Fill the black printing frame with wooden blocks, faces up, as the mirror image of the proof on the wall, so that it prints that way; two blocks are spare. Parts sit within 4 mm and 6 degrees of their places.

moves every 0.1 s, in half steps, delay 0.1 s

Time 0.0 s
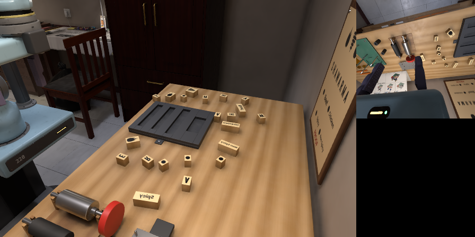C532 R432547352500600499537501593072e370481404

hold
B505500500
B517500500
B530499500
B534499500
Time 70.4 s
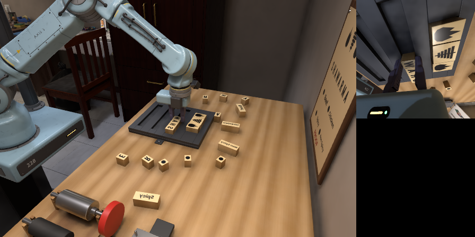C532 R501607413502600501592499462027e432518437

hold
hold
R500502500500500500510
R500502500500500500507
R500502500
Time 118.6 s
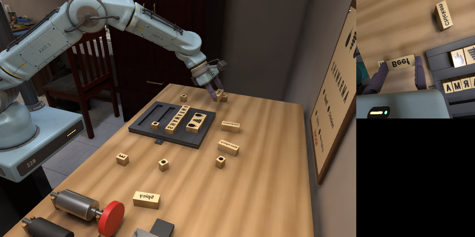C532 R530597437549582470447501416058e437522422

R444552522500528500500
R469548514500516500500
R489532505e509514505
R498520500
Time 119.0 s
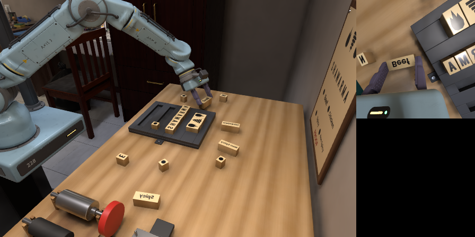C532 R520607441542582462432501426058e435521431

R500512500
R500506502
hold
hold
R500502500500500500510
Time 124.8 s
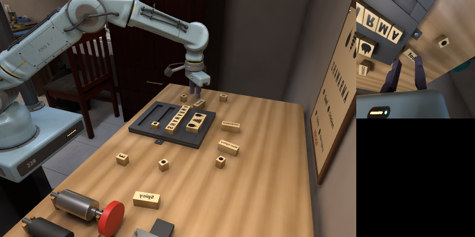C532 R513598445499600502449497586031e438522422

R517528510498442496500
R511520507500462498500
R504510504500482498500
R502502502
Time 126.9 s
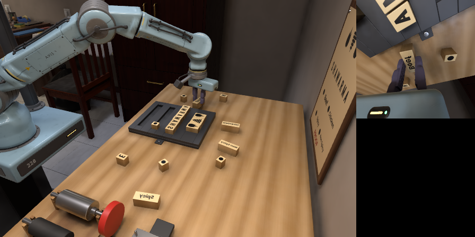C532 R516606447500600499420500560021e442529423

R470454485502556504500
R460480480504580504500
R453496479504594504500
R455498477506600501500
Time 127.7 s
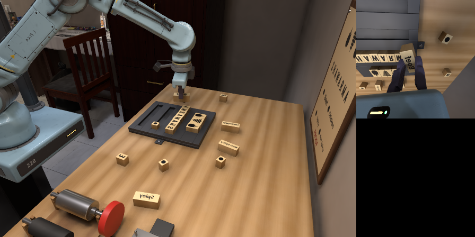C532 R501596439501600507524493597021e428510422

R473498461506604495500
R475500457504604496500
R474502449504606496500
R471504443501606494500
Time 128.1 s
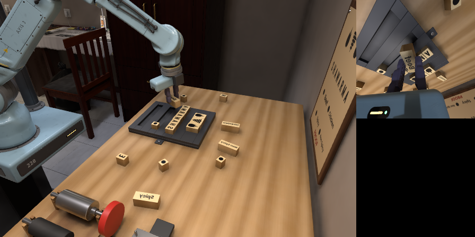C532 R496596431511599507585487552021e420503425

R469508441499600494500
R468512445499590494500
R475510457500566496500
R483506472500542498500
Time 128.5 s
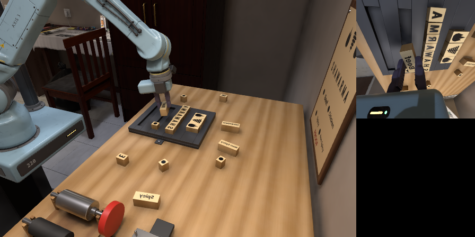C532 R489597418517598497597483481021e415499430

R492504487498520500500
hold
R500500500500500500500
hold
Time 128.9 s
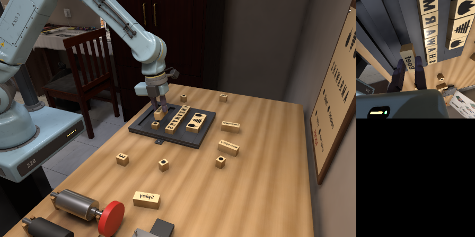C532 R487598414517598493591482462021e414499433

hold
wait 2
R500506500500500498500
R500512500500500496500
R498514500
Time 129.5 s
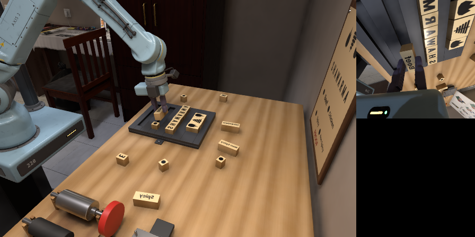C532 R487599415518598493591481462021e414499432

R496516500
R496516500
R496514502
R496512502
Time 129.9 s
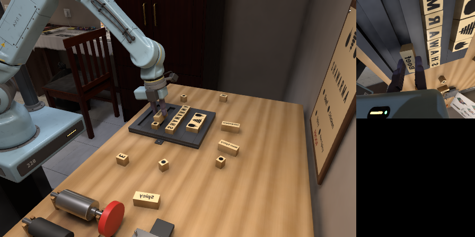C532 R486602415519598493590480462021e415500433

R496512502
R500512496505500511500
R501512494510500521500
R501514494511500523500
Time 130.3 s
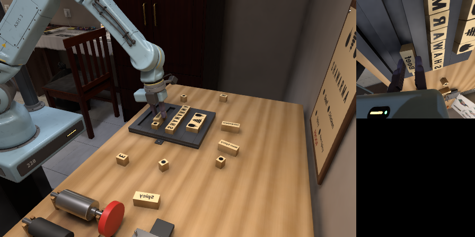C532 R486604415518598493591481462021e417502432

R502510498508500517500
R502506498505500511500
hold
hold
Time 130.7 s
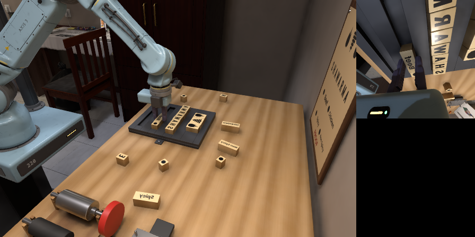C532 R486606414502600500592498462021e422505429

hold
R500502500500500498510
R500502500500500498507
hold
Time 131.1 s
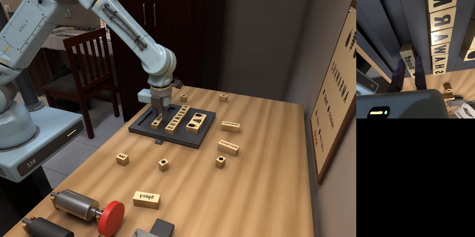C532 R486607414502600500592498462023e422505429

R500498500500500500500
R502496500
R504492500
R506482495
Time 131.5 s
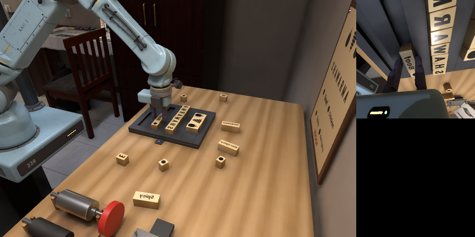C532 R486606414502600500592498462028e422505429

R503470494500496500500
R502470478500486500500
R505482453500470500500
R508494427500454502500
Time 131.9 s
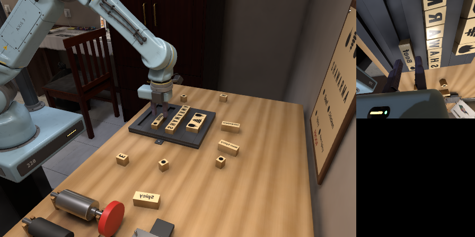C532 R487602413502600500593498464028e421503427

R509498404500440502500
R510500390500430500500
R509504386500428500500
R510510390498430500500
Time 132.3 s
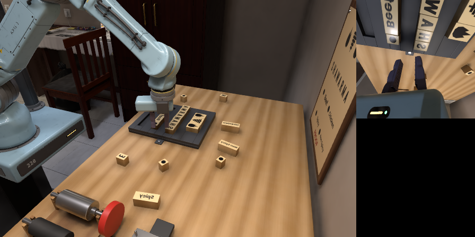C532 R489600392501600501600499508028e423504412

R510514394498434500500
R508514413498444500500
R506510443500464500500
R503506470500480500500
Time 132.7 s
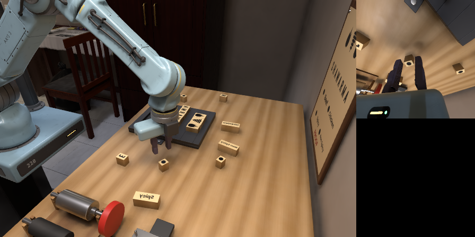C532 R491603370500600500585500553028e426509395

hold
hold
hold
hold
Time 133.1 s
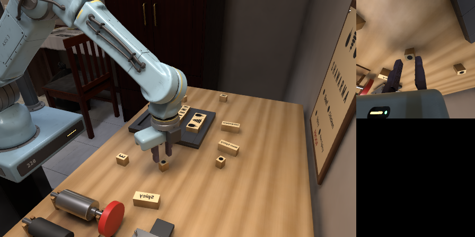C532 R492604366500600500580500561028e427510392

hold
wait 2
R502510500
R502520500
R500526500
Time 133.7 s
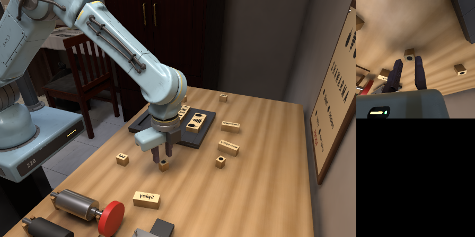C532 R492604366500600500580500560028e427511392

R500524500500502500500
R500516500
R500508500498500500485
hold
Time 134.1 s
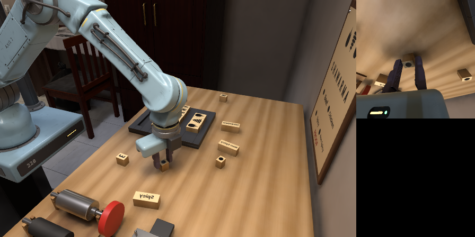C532 R492609366500600500580500560028e429513392

R500500500500500500500
hold
R500496500
R500482500
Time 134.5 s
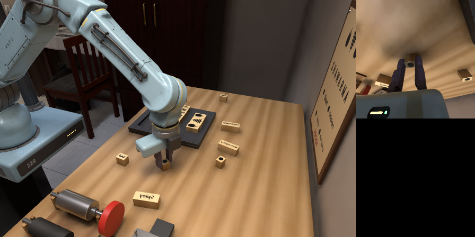C532 R492609366500600500580500560021e429513392

R500464502500500500490
R500442518502508500500
R500434540502518498500
R498452575501534494500
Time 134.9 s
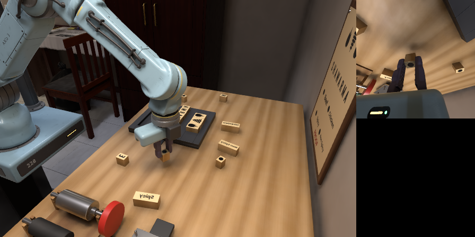C532 R492600368501600501583499556021e426510393

R499480603503548494500
R500494623505556491500
R500498625503560490500
R499500621501562490500
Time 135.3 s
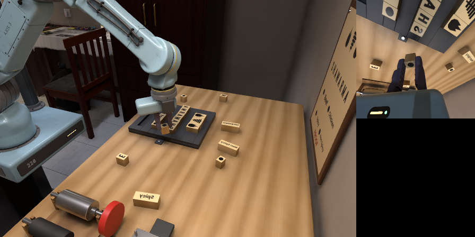C532 R492595391507600502597493523021e421503407

R499504619501564490500
R498510605501560490500
R497514595499554490500
R497512567497540492500
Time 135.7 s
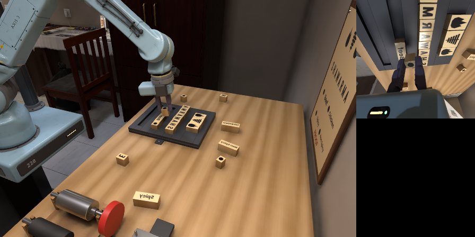C532 R491597416515599497596485478021e417500426

R497508541497526494500
R498502518
R501500506
hold
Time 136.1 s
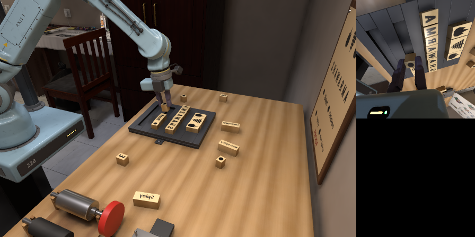C532 R491598424518598493591481463021e415501437

hold
hold
R500500500500502500500
hold
hold
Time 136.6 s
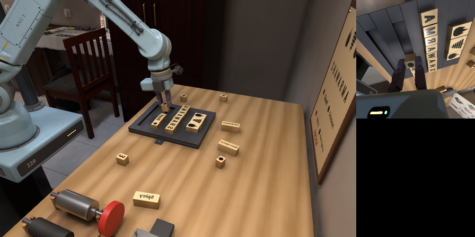C532 R491598423517598493591481463021e415501437

hold
R500508500
R500516502
R500520502
R498518502
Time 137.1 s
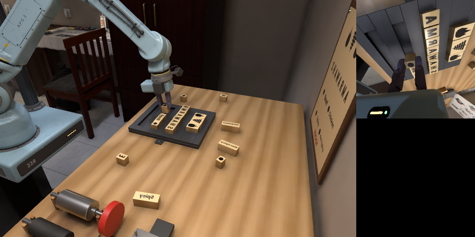C532 R491600424517598493591481462021e416502437

R496516500
R496514500
R496512502
R496512502500502502500
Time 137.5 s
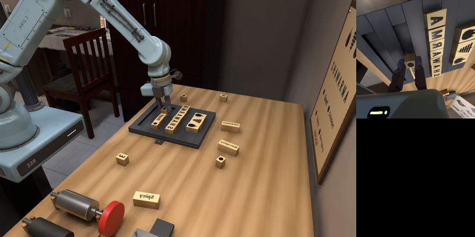C532 R490604424517598493591481462021e417503437

R498512498505500511500
R502512496510500521500
R501514494511500523500
R502510498508500519500
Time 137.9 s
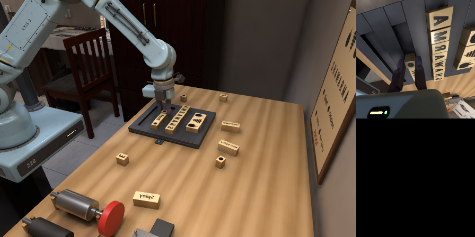C532 R490606423507600497592492461021e421506436

hold
hold
R500502500
hold
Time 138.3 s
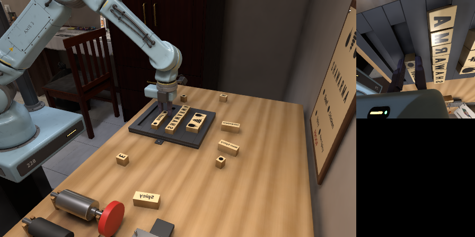C532 R490607423501600500592499461021e424508434

R500502500500500500510
R500502500500500500507
hold
hold
R500500500
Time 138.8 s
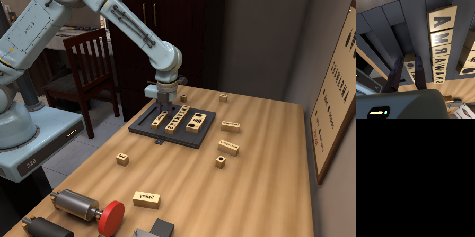C532 R490607423501600500592499461028e424509433

R502494498
R504488498
R508476497500496500500
R511468495498488500500
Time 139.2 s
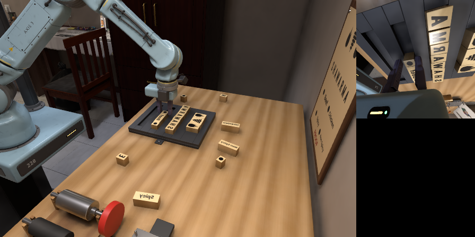C532 R491605423501600500592499462028e424508433

R526472485494466501500
R549484474490442503500
R580494463486414502500
R604498456484396500500
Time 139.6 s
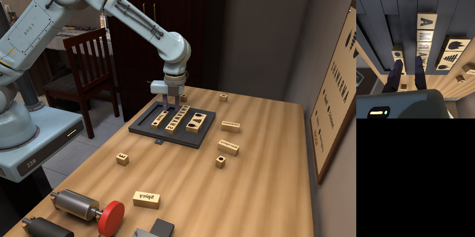C532 R499600419500600495600499493028e426509430

R616502461483394496500
R621506468485396492500
R619510481489404489500
R610512492491416489500
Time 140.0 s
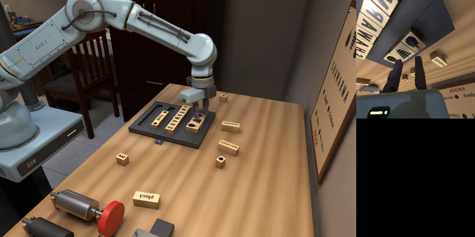C532 R524601411511599487575500566028e439524421

R595512499493426489500
R571512504495444491500
R545508505497466492500
R523504506500482496500
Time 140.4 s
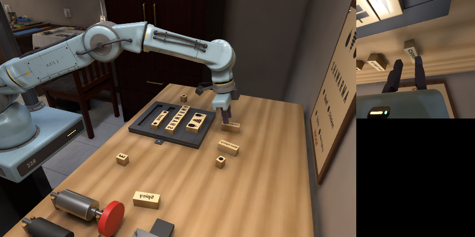C532 R541603411523597491536500593028e448541415

hold
hold
hold
hold
R500510502500502500500
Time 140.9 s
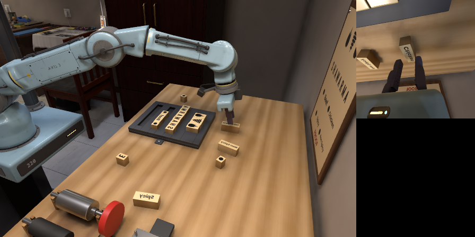C532 R543603411524597492532500595028e449545414

R500520502
R500526502
R500524500
R500516500500500498500
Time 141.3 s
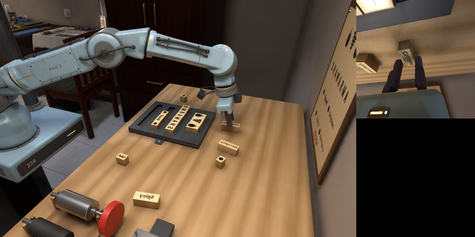C532 R543607411524597492533500595028e450546414

R500508500502502498485
hold
R500502500500500500500
hold
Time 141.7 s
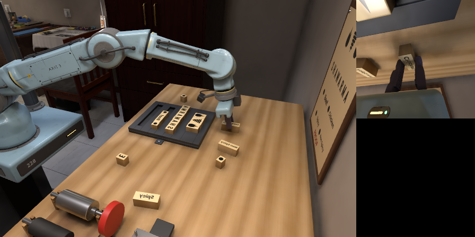C532 R543609411525596492533499594024e450546414

R500498500
R500484500
R498462500500498500500
R487442506498488500500
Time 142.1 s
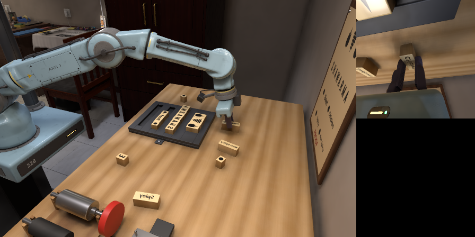C532 R543608411525596492533499594021e450545414

R471434511496476502500
R456454517496464502500
R444480522494454501500
R436496525494448501500
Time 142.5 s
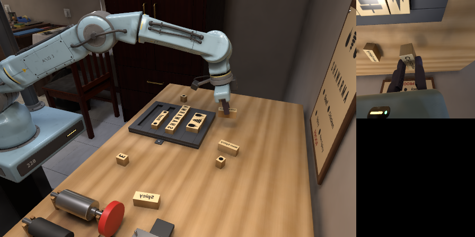C532 R538596414526596494517502599021e444532414

R425496531494438501500
R413498534492428499500
R402500541490420497500
R392506546489414495500
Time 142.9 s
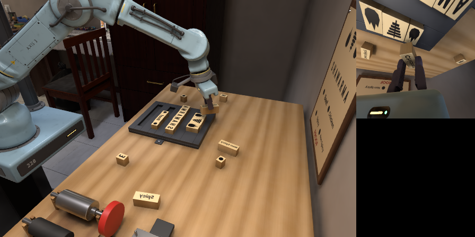C532 R524595419527596500478506597021e433515411

R389510547491414495500
R389514547493416495500
R408516541495430494500
R437514527498452496500
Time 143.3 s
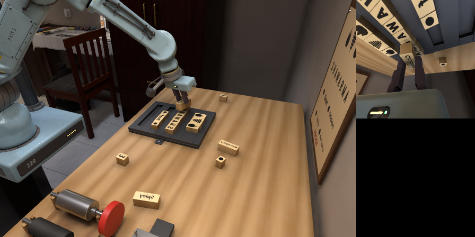C532 R499597430528595512421516559021e420502404

R465508514500474498500
R487504506500488500500
hold
R500500500
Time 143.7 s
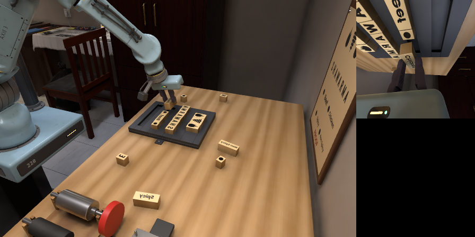C532 R489599434527595517409519538021e416499401

hold
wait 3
R500504500502500500500
R500508498504500500500
R498512496
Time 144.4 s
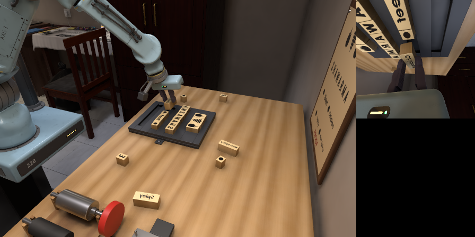C532 R489599434526595517409518538021e416499400

R495514494
R494516497
R494516499
R496512502
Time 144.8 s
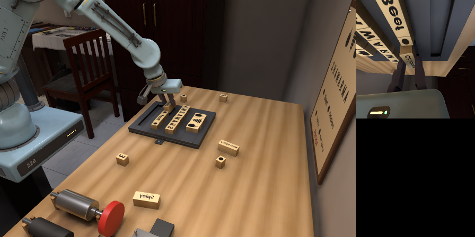C532 R489602433527595519409518538021e417500399

R496510502
R500510502505500509500
R504510500508500521500
R504508500511500523500
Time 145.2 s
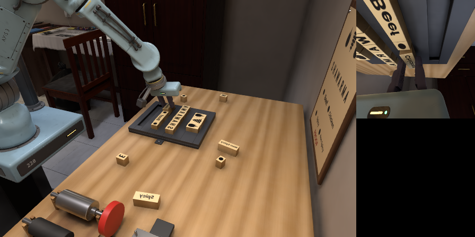C532 R488604433524595520409515538021e419502398

R504504500508500519500
R502502500505500511500
hold
R500500500
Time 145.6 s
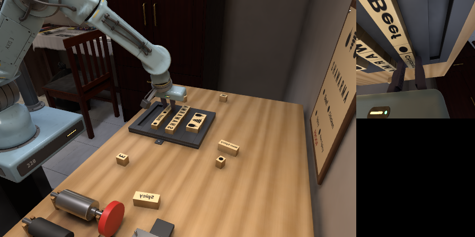C532 R489606433511596525408501539021e423507393

hold
R500500500500500500510
R500500500500500500507
hold
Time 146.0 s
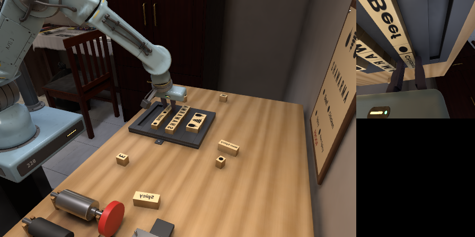C532 R489606433511596526408500539026e423507393

hold
hold
R498496500
R496488500
R498476498500498500500
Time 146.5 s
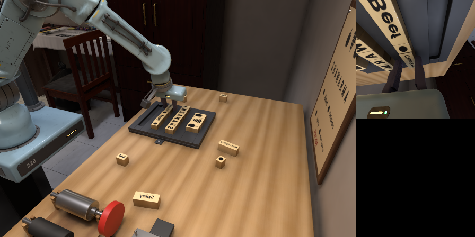C532 R489605433511596526408500539028e423507393

R501468492498494500500
R511472469496484500500
R518484446494472503500
R529496420490458503500
